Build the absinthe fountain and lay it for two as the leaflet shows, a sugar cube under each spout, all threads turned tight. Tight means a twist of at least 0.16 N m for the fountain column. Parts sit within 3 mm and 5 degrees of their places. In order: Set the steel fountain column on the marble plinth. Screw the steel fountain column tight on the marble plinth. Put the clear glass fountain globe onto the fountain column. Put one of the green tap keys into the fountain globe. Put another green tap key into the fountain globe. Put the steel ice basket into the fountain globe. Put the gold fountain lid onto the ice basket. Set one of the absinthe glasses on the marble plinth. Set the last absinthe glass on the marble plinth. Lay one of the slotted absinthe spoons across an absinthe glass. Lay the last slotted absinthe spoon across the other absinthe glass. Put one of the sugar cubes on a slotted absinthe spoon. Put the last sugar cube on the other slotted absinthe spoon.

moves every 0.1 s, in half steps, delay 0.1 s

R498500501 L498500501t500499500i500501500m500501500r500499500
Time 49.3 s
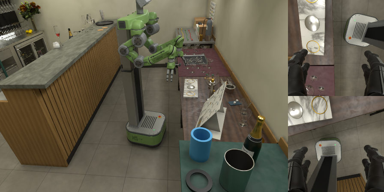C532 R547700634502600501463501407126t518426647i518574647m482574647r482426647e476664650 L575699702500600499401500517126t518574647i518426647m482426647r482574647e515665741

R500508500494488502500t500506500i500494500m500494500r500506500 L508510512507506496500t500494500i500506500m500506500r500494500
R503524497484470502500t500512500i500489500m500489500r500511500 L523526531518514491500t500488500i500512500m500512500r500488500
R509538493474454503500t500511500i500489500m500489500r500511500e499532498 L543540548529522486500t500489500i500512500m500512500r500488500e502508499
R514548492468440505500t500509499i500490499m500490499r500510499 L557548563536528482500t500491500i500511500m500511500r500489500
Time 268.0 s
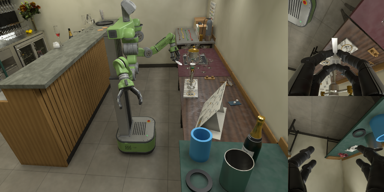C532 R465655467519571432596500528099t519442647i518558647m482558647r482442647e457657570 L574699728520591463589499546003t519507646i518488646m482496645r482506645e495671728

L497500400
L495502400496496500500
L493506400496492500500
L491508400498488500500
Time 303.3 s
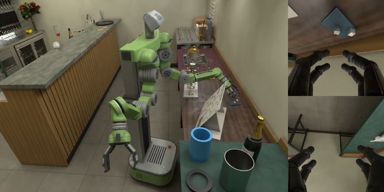C532 R458665369502571429600500503099t519442647i518558647m482558647r482442647e477668471 L683733590557563448568500574028t518522646i518478647m482478646r482522646e571694616

L497514503501506502500
L497506503500504500500
hold
L499500502
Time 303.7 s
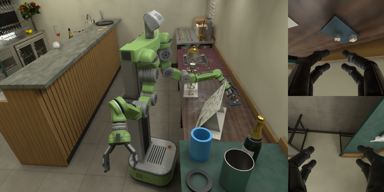C532 R458666369502571429600500503099t519442647i518558647m482558647r482442647e477668471 L683737590553564445572500570028t518522646i518478647m482478646r482522646e573694617

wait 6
L499498504
hold
hold
hold
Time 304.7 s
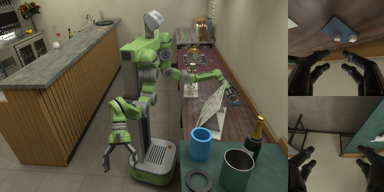C532 R458666369502571429600500503099t519442647i518558647m482558647r482442647e477668471 L683737590553564445572500570028t518522646i518478647m482478646r482522646e573694617

L503522497500504500500
L508544493502506499500
L510554493
L510548493500502500500
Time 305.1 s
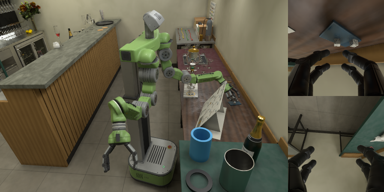C532 R458666369502571429600500503099t519442647i518558647m482558647r482442647e477668471 L684744589552564444574500568028t518522646i518478647m482478646r482522646e575694617

L505528496
L500508500
hold
hold
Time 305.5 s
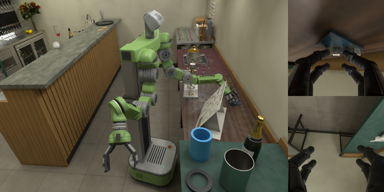C532 R458665369502571429600500503099t519442647i518558647m482558647r482442647e477668471 L685749588551564443574500567028t518522646i518478647m482478646r482522646e577695617

Lt500498500i500503500m500502500r500498500
Lt500496500i500505500m500504500r500496500
Lt500496500
Lt500496500i500505500m500504500r500496500
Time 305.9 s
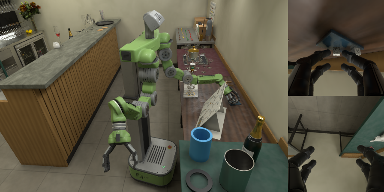C532 R458666369502571429600500503099t519442647i518558647m482558647r482442647e477668471 L685749588551564443574500567022t518519646i518481647m482480646r482519646e577695617

Lt500496500i500505500m500504500r500496500
Lt500496500i500505500r500496500
Lt500496500i500505500m500504500r500496500
Lt500501500i500500499m500504500r500496500
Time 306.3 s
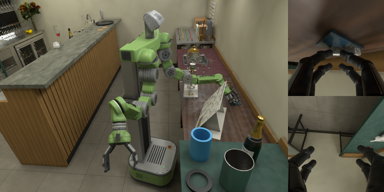C532 R458666369502571429600500503099t519442647i518558647m482558647r482442647e477668471 L685749588551564443574500567014t518515647i518485647m482484646r482515646e577695617

Lt500501500r500496501
Li500500499m500504500r500496500
Lm500504501r500495500
Li500499501r500494500
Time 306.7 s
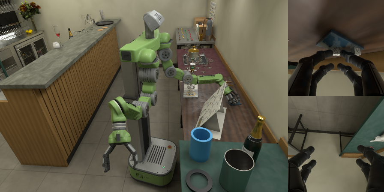C532 R458666369502571429600500503099t519442647i518558647m482558647r482442647e477668471 L685749588551564443574500567015t518516647i518485646m482489646r482510647e577695617

Lm500505500r500495500
Lm500506500r500496500
Lt500496499i500506498m500505498r500496498
Lt500497500i500503500m500503500r500498500
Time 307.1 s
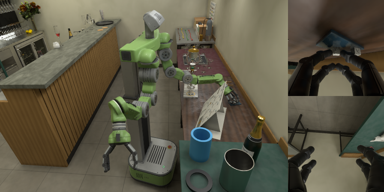C532 R458666369502571429600500503099t519442647i518558647m482558647r482442647e477668471 L685749588551564443574500567016t518516647i518484647m482493647r482506647e577695617

Lm500503499
Lt500497498i500505498m500507497r500494497
Lt500494497i500511495m500512494r500488494
Lt500491496i500515493m500515492r500485492
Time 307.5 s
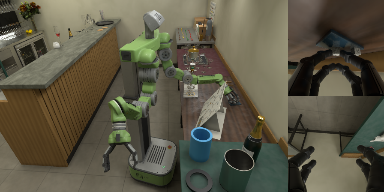C532 R458666369502571429600500503099t519442647i518558647m482558647r482442647e477668471 L685749588551564443574500567013t518514646i518486647m482494647r482506647e577695617

Li500513495
Lm500514493
hold
L501494502
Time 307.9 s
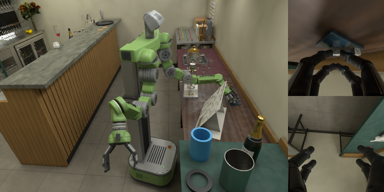C532 R458666369502571429600500503099t519442647i518558647m482558647r482442647e477668471 L685749588551564443574500567011t518514646i518487646m482494646r482505647e577695617

L501490502
L499484502
L498478501
L499472502
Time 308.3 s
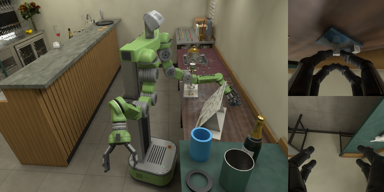C532 R458665369502571429600500503099t519442647i518558647m482558647r482442647e477668471 L685747588551564443574500567011t518514646i518487646m482494646r482505647e577694617

L499470502
L499474502
L498480501
L500488500
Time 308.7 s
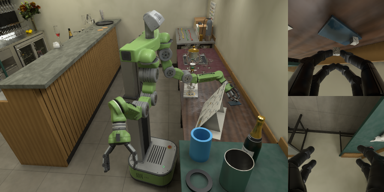C532 R458666369502571429600500503099t519442647i518558647m482558647r482442647e477668471 L685741588552564443574500567011t518514646i518487646m482494646r482505647e577694617

hold
hold
hold
L504474507500490500500
L509446510500478500500
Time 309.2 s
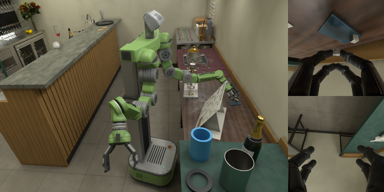C532 R458666369502571429600500503099t519442647i518558647m482558647r482442647e477668471 L685740588551564443574500567011t518514646i518487646m482494646r482505647e577693617

L514422511500470500500
L516412512500468500500
L518402511500466500500
L518400511500466500500
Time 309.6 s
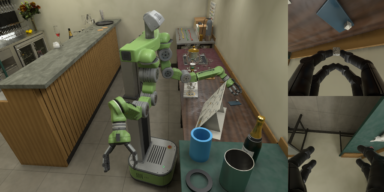C532 R458665369502571429600500503099t519442647i518558647m482558647r482442647e477668471 L689726591561564455559500580011t518514646i518487646m482494646r482505647e573691615

L516400512500468500500
L515398510500470500500
L515398508500472500500
L512398507500474500500
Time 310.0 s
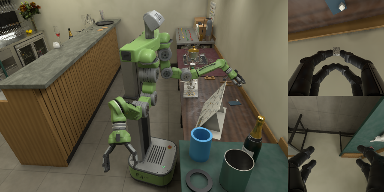C532 R458666369502571429600500503099t519442647i518558647m482558647r482442647e477668471 L692704593570565471539500592011t518514646i518487646m482494646r482505647e574685612

L510398505500478500500
L509396504500482500500
L507398502500488500500
L504398499500492500500
